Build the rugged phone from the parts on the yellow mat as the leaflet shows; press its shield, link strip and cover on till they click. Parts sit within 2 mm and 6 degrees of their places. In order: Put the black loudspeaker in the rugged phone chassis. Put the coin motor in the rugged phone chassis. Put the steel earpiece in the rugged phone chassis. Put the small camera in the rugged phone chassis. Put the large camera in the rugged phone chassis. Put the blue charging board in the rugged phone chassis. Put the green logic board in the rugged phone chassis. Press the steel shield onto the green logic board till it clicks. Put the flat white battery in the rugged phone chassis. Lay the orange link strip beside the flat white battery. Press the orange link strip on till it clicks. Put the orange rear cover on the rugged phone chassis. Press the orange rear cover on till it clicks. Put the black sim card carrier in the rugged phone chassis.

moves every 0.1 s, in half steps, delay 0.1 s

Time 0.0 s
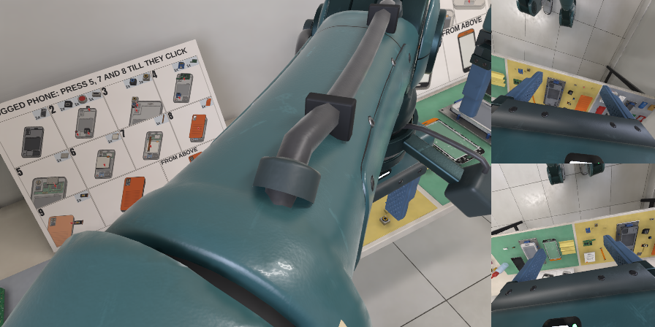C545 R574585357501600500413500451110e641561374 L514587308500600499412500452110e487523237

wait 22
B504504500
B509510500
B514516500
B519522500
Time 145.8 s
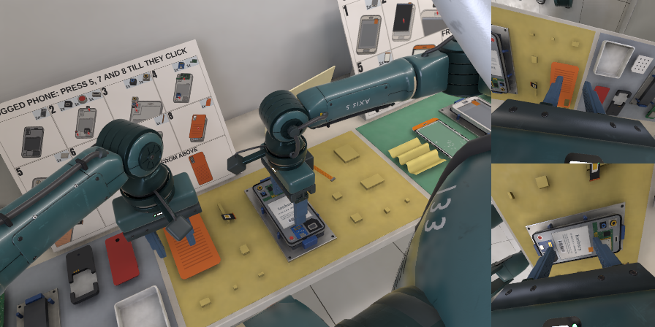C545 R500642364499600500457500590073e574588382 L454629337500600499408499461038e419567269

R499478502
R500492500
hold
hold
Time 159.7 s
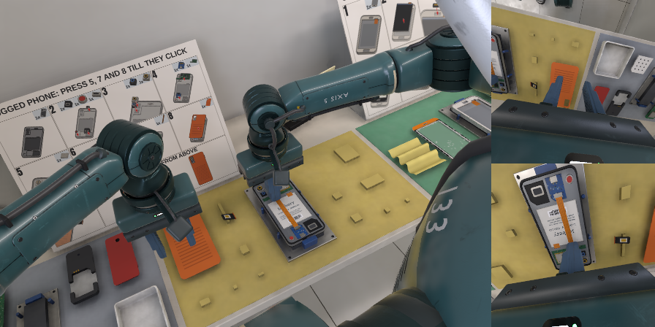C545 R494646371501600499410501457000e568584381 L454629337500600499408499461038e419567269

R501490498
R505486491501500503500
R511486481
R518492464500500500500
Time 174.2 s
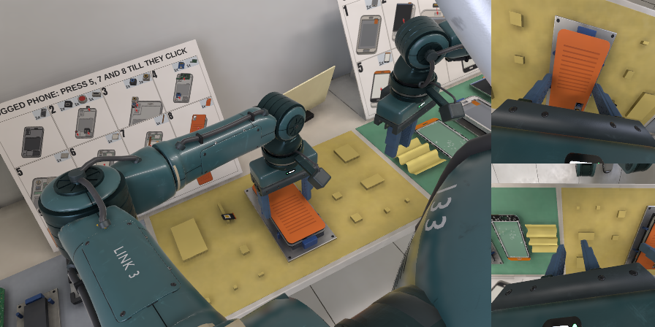C545 R555631382500600500422501437030e630574380 L500647368500600499409499458077e447578315

hold
hold
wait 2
L499494502
L499490502
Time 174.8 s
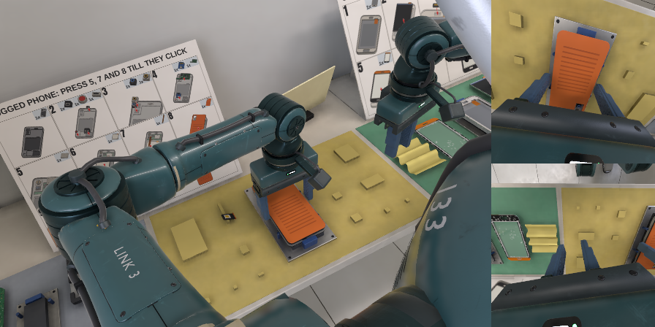C545 R555631382500600500422501437030e630574380 L500647367500600498409499458084e447578315

L499488502
L500490500
L500494500
hold
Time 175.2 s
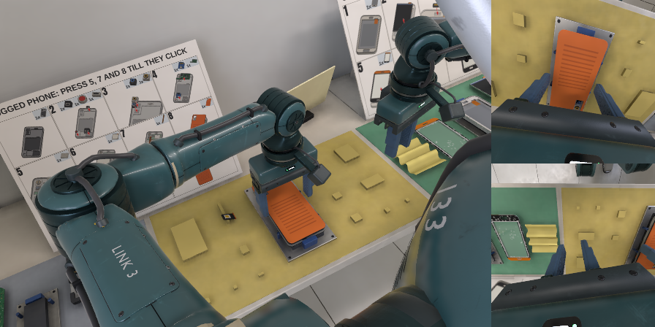C545 R555631382500600500422501437030e630574380 L500645368500600499409499458084e446577315

hold
L502500501500500500497
hold
L500500500500500500497
hold
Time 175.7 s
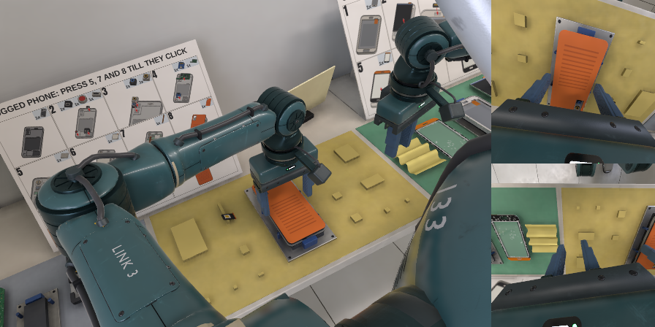C545 R555631382500600500422501437030e630574380 L500645368500600499409499458081e447577315

L500502500500500500497
hold
L500502500500500500497
hold
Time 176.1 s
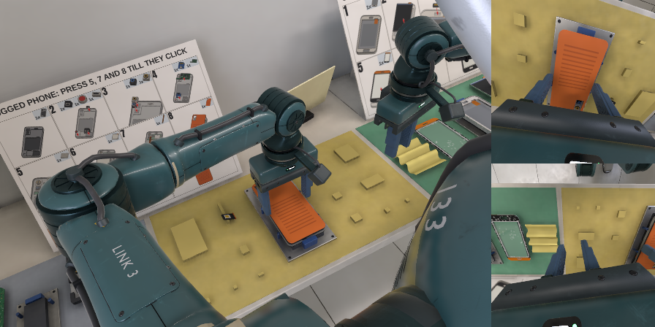C545 R555631382500600500422501437030e630574380 L500645368500600499409499458075e446577315

L498502499500500500497
hold
L500500500500502500497
L500500500
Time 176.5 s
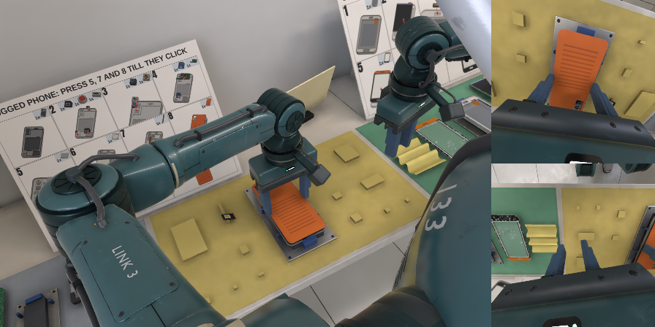C545 R555631382500600500422501437030e630574380 L500645368500600499409499458066e446577315

L500500500500500500497
hold
L500500500500500500497
hold
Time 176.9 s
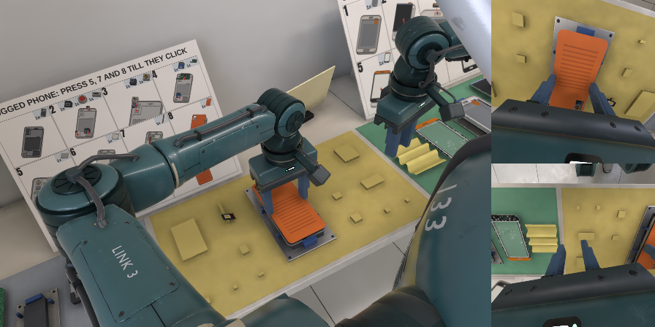C545 R555631382500600500422501437030e630574380 L500645368500600499409499458060e446577315

L500500500500500500497
hold
L500500500500500500497
hold
